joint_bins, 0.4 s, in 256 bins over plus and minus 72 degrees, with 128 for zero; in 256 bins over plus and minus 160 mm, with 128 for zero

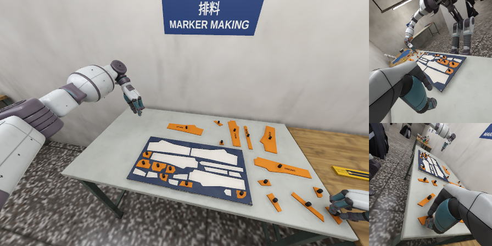R joints 80 95 -81 104 135 -47 -85, 495 -533 30, 3 7 -100, 42 91 8, 0, tips 21 42 153, 24 72 155, 9 54 87. L joints 103 46 -67 53 115 -107 -103, 785 424 174, -4 -6 -100, 43 90 -7, 13, tips 21 -35 154, 23 -81 155, 9 -54 92. Torso joints 438. Base. Camera 220 17 604, 76 15 -63, 20 -98 0

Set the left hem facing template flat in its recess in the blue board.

131 126 137 133 121 115 134 0 128 128 128 128 128 128 128 128 126 128 128 128 128 128 128 128 27 128 128 128 128 128 128 128 128 128 128 128 128 128
